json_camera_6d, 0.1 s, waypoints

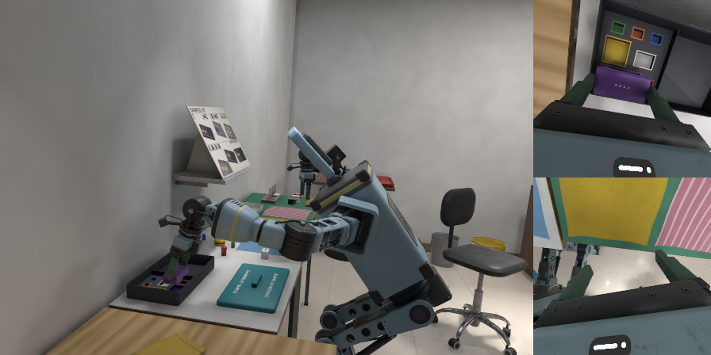R 195 90 2128, -6 99 15, -15 -16 98, 110. L -275 282 1281, -34 91 22, 20 -15 97, 91. Base. Camera 1352, 6 -98 -16
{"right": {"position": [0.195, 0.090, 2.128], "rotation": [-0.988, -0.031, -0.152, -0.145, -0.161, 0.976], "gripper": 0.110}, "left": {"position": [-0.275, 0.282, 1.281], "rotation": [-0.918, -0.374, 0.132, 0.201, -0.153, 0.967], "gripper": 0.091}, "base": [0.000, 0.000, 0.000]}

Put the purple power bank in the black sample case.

{"right": {"position": [0.195, 0.090, 2.127], "rotation": [-0.988, -0.032, -0.152, -0.145, -0.161, 0.976], "gripper": 0.110}, "left": {"position": [-0.276, 0.310, 1.283], "rotation": [-0.918, -0.375, 0.131, 0.201, -0.154, 0.967], "gripper": 0.082}, "base": [0.000, 0.000, 0.000]}
